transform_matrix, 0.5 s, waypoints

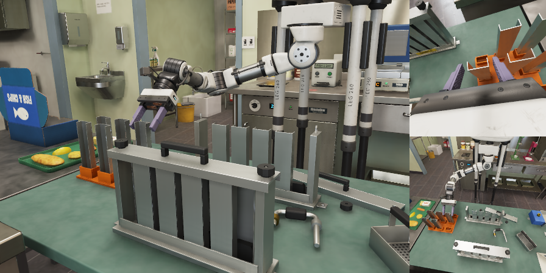R 875 -198 165, 76 12 -64, 13 -99 -3, 65. Base. Camera 1484 522 387, -75 -61 -27, -63 78 -3
matrix: 0.636 0.131 0.761 0.875 0.059 -0.991 0.121 -0.198 0.769 -0.032 -0.638 0.165; gripper: 0.065
base: 0.000 0.000 0.000

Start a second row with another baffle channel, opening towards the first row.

matrix: 0.635 0.130 0.761 0.876 0.059 -0.991 0.120 -0.198 0.770 -0.032 -0.637 0.163; gripper: 0.025
